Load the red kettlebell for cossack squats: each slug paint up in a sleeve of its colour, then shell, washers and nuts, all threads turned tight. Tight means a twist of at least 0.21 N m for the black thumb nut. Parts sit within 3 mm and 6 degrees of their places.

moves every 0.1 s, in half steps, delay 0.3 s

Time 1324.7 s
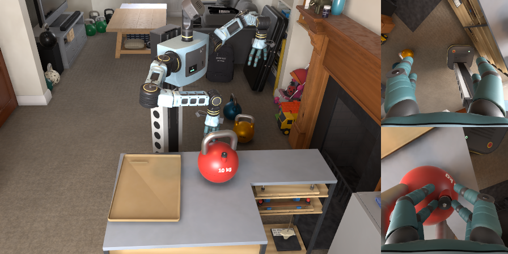C534 R534740585500600500538500592033t519475631i519525631m481520633r481480633e459676573 L605683697500600500440500420112t519566631i519434631m481434631r481566631e593643771

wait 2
R499500504500512500500
R501500504500524500500
R501500506500532500500
R501500506500536500500
R501500508500536500500
R501500508500536500500
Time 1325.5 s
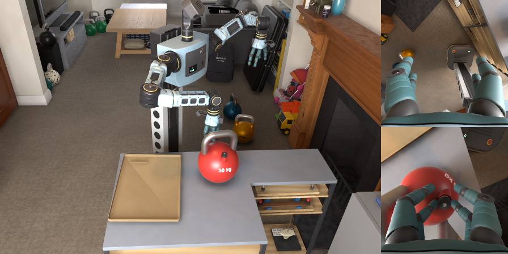C534 R534740585500600499547501588033t519475631i519525631m481519633r481480633e459676573 L605683697500600500440500420112t519566631i519434631m481434631r481566631e593643771

R501500506502526500500
hold
hold
hold
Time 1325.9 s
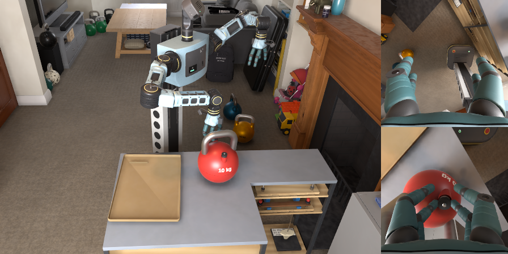C534 R535740586500600500563501578033t519475631i519525631m481519633r481481633e460676573 L605683697500600500440500420112t519566631i519434631m481434631r481566631e593643771

hold
R500500502500512500500
R501500504500524500500
R503500506498534500500
R503500506500536500500
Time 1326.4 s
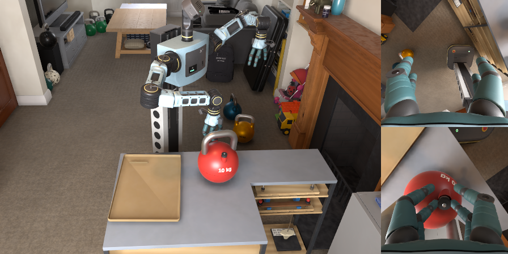C534 R535740586500600500565500576033t519475631i519525631m481518633r481481633e460676573 L605683697500600500440500420112t519566631i519434631m481434631r481566631e593643771

R503500506500538500500
R503500506500536500500
R503500504500526500500
hold
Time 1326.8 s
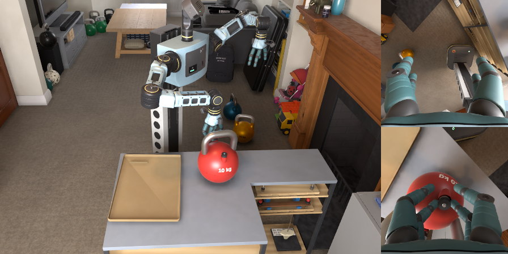C534 R535740587500600500575500566033t519475631i519525631m481518633r481481633e460677573 L605683697500600500440500420112t519566631i519434631m481434631r481566631e593643771

hold
hold
hold
Rm500495499r500505499
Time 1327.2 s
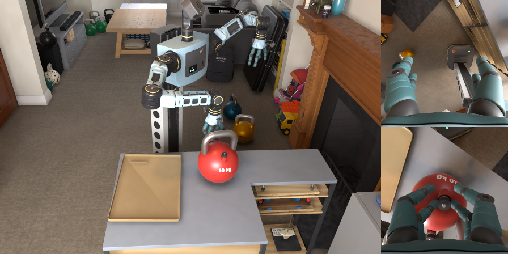C534 R536740587500600500585500553033t519475631i519525631m481518633r481480633e461677573 L605683697500600500440500420112t519566631i519434631m481434631r481566631e593643771

Rm500499500r500499500
Rt500498500i500502500m500502500r500498500
Rt500499500i500501500m500502500r500498500
Rt500501500i500499500
hold
R496498501500492498500t500501500
R494498499500478498500m500504499r500497499
R493498497500464500500m500505499r500496499
R491498498500456500500t500501499r500497498
R493498495500454500500t500501500m500502499r500499499e500492500
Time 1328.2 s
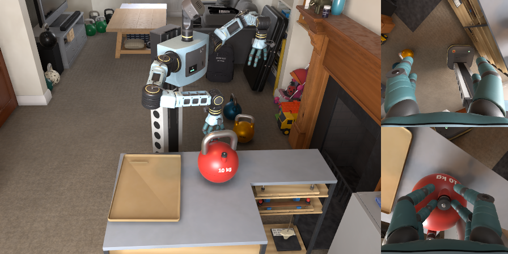C534 R536740587500600500584500554033t519475631i519524631m481521633r481478633e461677573 L605683697500600500440500420112t519566631i519434631m481434631r481566631e593643771

R493498497500456500500m500500499r500501499
R493498497500466500500
hold
R496498501500490500500
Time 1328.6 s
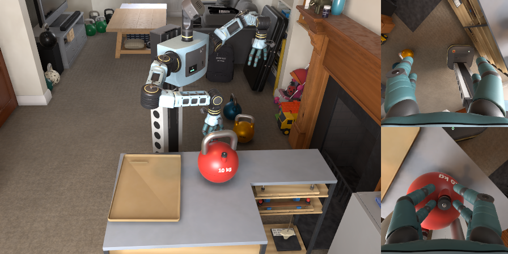C534 R535740586500600500569500572032t519476631i519524631m481525632r481475632e460676573 L605683697500600500440500420112t519566631i519434631m481434631r481566631e593643771

R498498500
hold
hold
Rm500492500r500508500
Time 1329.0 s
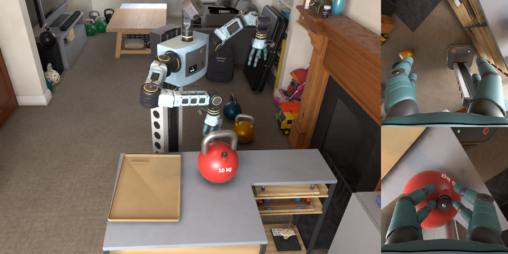C534 R534740586500600500560500580032t519476631i519524631m481524631r481475631e459676573 L605683697500600500440500420112t519566631i519434631m481434631r481566631e593643771

Rm500492501r500508501
Rm500492501r500508501
Rm500491500r500509500
Rm500491499r500510499
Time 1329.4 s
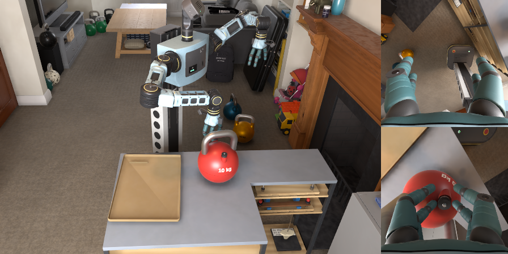C534 R534740586500600500560500580032t519476631i519524631m481520631r481480632e459676573 L605683697500600500440500420112t519566631i519434631m481434631r481566631e593643771

Rm500489498r500511498
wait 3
R500502502500510500500
R501502504500518500500
R501502504500524500500
R501502504500526500500
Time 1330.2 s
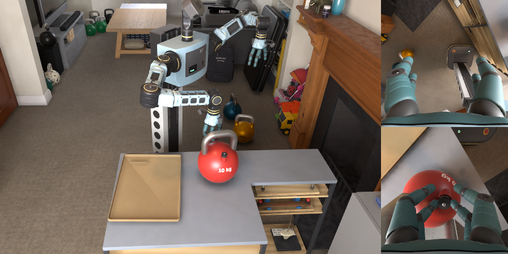C534 R534739586500600500560500580032t519476631i519524631m481518633r481481634e459676573 L605683697500600500440500420112t519566631i519434631m481434631r481566631e593643771

hold
R500502502500512500500
hold
hold
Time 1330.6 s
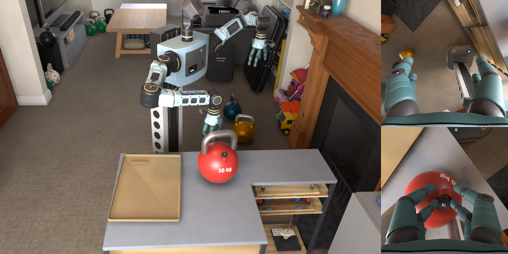C534 R535739586500600500568500573032t519476631i519524631m481518633r481481634e460676573 L605683697500600500440500420112t519566631i519434631m481434631r481566631e593643771

hold
R498502502500506500500
R498502502500510500500
R498500502500510500500
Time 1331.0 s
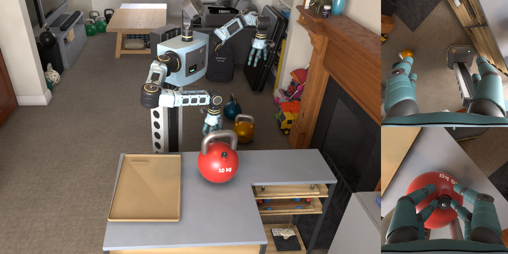C534 R535739586500600500572500570032t519476631i519524631m481518633r481481634e460676573 L605683697500600500440500420112t519566631i519434631m481434631r481566631e593643771

R498500502
hold
hold
hold
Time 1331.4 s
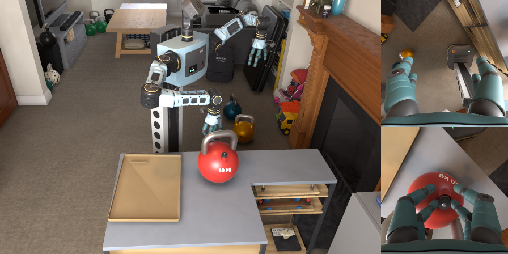C534 R535739587500600499575500567032t519476631i519524631m481518633r481481634e460676573 L605683697500600500440500420112t519566631i519434631m481434631r481566631e593643771

R500502502500506500500
R500502502500510500500
R500500502500510500500
hold
hold
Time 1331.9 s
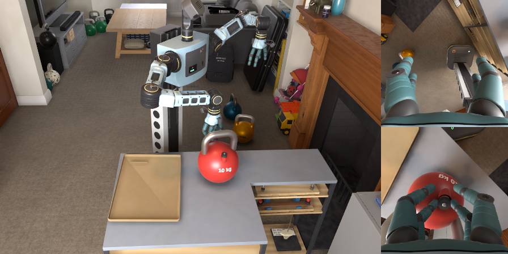C534 R535739587500600499576500565032t519476631i519524631m481518633r481481634e460676573 L605683697500600500440500420112t519566631i519434631m481434631r481566631e593643771

hold
Rm500492498r500508498
Rm500497499r500503499
R498498500t500499500i500501500m500501500r500499500
R498494500t500496500i500504500m500503500r500497500
R503494493t500498500i500502500m500504500r500496500
R508494488t500501500i500499500
R513496481t500502500m500504499r500496499
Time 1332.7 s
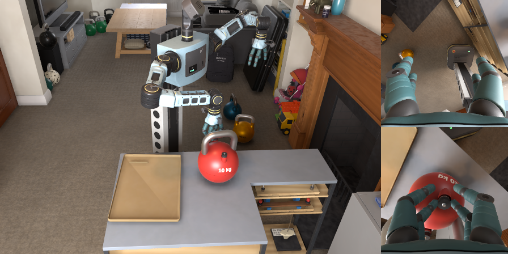C534 R535739587500600500578500563032t519476631i519524631m481519634r481480634e460676573 L605683697500600500440500420112t519566631i519434631m481434631r481566631e593643771

R515498481m500505498r500496498
R512498486m500503498r500498498
R505500493500500500500m500501498r500500498
Rm500499499
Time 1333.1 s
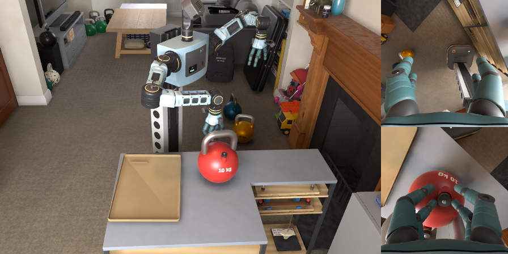C534 R537739585500600500578500563033t519475631i519525631m481523633r481475633e462676573 L605683697500600500440500420112t519566631i519434631m481434631r481566631e593643771

Rr500502499
hold
hold
Rt500506500i500495500m500495500r500505500
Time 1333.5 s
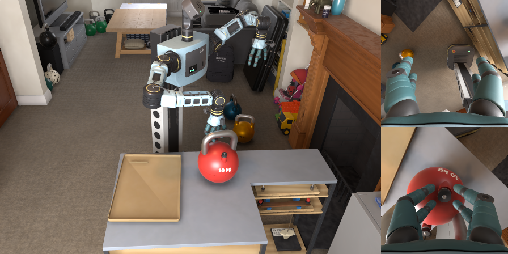C534 R538739583500600500578500563032t519475631i519524631m481525631r481476631e462676573 L605683697500600500440500420112t519566631i519434631m481434631r481566631e593643771

hold
Rt500506500m500495500r500505500
Rt500505500i500495500m500495500r500505500
Ri500495500m500495500r500505500
Rt500504499i500496499m500495499r500504499
Rt500510496i500486495m500485495r500514495
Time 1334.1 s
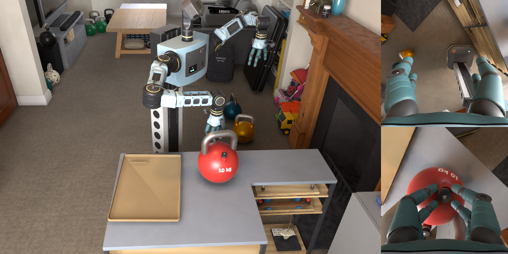C534 R538739583500600500578500563023t519481631i519520631m481521631r481480631e462676573 L605683697500600500440500420112t519566631i519434631m481434631r481566631e593643771

Rt500501500i500499500m500498500r500501500
R500500500500492500500t500498501m500501501r500499501
R498502500500476500500m500505502
R498504500500446500500
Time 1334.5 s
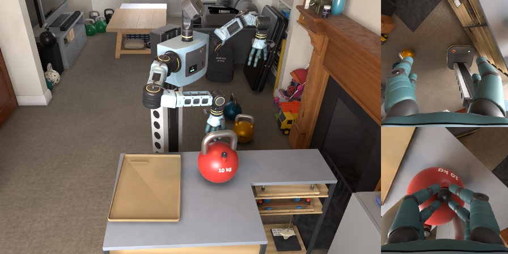C534 R538739583500600500578500563011t519487630i519514630m481514630r481486630e462676573 L605683697500600500440500420112t519566631i519434631m481434631r481566631e593643771

R498504500500410500500
R498502500500382500500
R498500502500366500500e506490499
R498498502500358500500
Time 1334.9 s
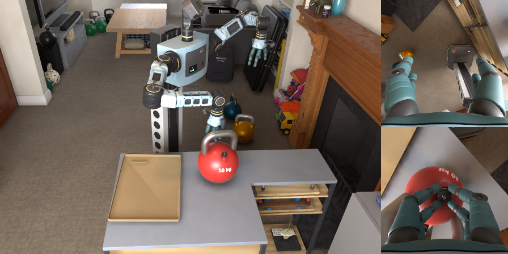C534 R538739583500600500566500575013t519485631i519515631m481515631r481485631e462676573 L605683697500600500440500420112t519566631i519434631m481434631r481566631e593643771

R498498500500356500500
R498498500500356500500
R498498500500356500500
R498500500500380500500
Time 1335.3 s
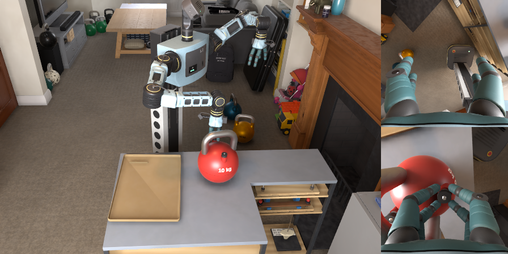C534 R538739583500600500510500600013t519485631i519515631m481515631r481485631e462675573 L605683697500600500440500420112t519566631i519434631m481434631r481566631e593643771

R498504502500422500500
hold
R498504502
hold
